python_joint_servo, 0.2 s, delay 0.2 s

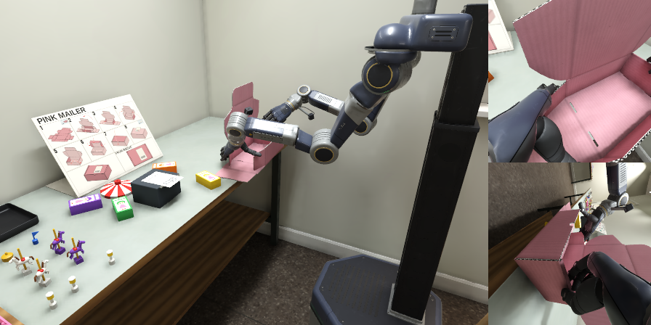R joints 18 26 -12 79 55 -74 -115, 587 -145 857, 67 11 -73, -7 99 8, 2, tips 16 38 122, 21 58 123, 4 53 112, -12 59 122, -27 61 109. L joints -12 36 32 67 20 -85 -10, 566 117 823, -27 -54 -80, -96 16 21, 96, tips 15 37 105, 21 -130 107, 4 -131 108, -13 -130 104, -30 -124 85. Torso joints 573. Base. Camera -23 1152 1324, 45 -79 -41, -87 -49 -2
right.servo_j([0.321, 0.452, -0.203, 1.374, 0.961, -1.299, -1.999])
right.gripper.move(0.002)
right.move_thumb(0.016, 0.038, 0.122)
right.move_index(0.021, 0.058, 0.123)
right.move_middle(0.004, 0.053, 0.112)
right.move_ring(-0.012, 0.059, 0.122)
right.move_little(-0.027, 0.061, 0.109)
left.servo_j([-0.211, 0.628, 0.554, 1.169, 0.343, -1.491, -0.171])
left.gripper.move(0.096)
left.move_thumb(0.015, 0.037, 0.105)
left.move_index(0.021, -0.130, 0.107)
left.move_middle(0.004, -0.131, 0.108)
left.move_ring(-0.013, -0.130, 0.104)
left.move_little(-0.030, -0.124, 0.085)
torso.move(0.573)
base.move(0.000, 0.000, 0.000)

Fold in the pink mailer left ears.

right.servo_j([0.317, 0.440, -0.202, 1.389, 0.956, -1.298, -1.998])
right.gripper.move(0.000)
right.move_thumb(0.020, 0.066, 0.109)
right.move_index(0.020, 0.046, 0.119)
right.move_middle(0.004, 0.054, 0.123)
right.move_ring(-0.012, 0.058, 0.122)
right.move_little(-0.027, 0.060, 0.109)
left.servo_j([-0.211, 0.631, 0.553, 1.165, 0.341, -1.492, -0.170])
left.move_thumb(0.015, 0.036, 0.106)
left.move_little(-0.031, -0.126, 0.084)
torso.move(0.572)
base.move(0.000, 0.000, 0.001)
